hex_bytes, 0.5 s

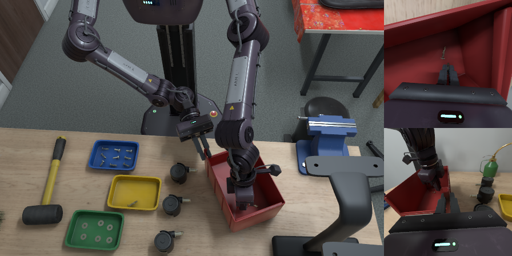R 8 836 450, 34 18 -92, -94 3 -34, 9. L 115 899 313, 6 96 -26, -2 -26 -97, 5. Camera 936, -3 83 55, 100 4 0

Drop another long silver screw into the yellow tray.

8037FC7F6800800800ED77F87E7282800800800F1F
